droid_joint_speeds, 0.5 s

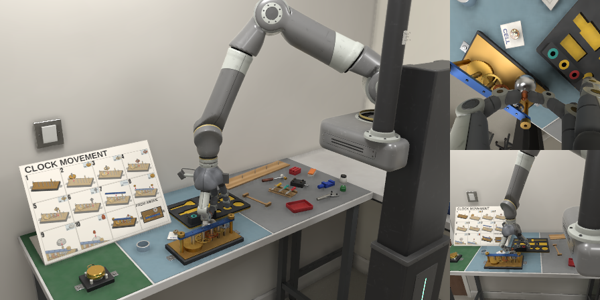R joints -45 55 13 103 -25 28 111, 345 435 935, -6 2 -100, 64 -77 -5, 10, tips 0 -19 157, 30 114 166, 0 14 160, -30 106 171. Torso joints 982. Camera -691 1082 1599, 78 -53 -34, -56 -83 0

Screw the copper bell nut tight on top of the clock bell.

[0.07, 0.04, 0.05, -0.03, 0.02, 0.01, -0.07, 1.00, 0.000, 0.000, 0.000, 0.000, 0.000, 0.000, 0.000, 0.000, 0.000, 0.000, 0.000, 0.000, 0.000]
